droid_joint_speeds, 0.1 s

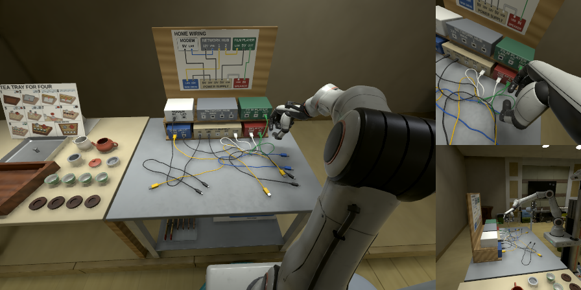R joints 26 15 97 27 56 -61, 662 -127 142, -1 29 -96, 100 5 0, 10, tips 24 44 155, 25 89 157, 9 61 105, -14 57 94, -30 55 84. Torso joints 378. Base. Head -2 42. Camera 25 153 651, 74 -3 -67, -3 -100 0

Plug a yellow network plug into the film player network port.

[0.09, 0.16, -0.16, -0.09, 0.66, -0.88, 0.93, 0.000, 0.000, 0.000, 0.000, 0.000, 0.000, 0.000, 0.000, 0.000, 0.000, 0.000, 0.000, 0.000, 0.000, 0.000, 0.000, 0.000, 0.000, 0.00, 0.00, 0.00]
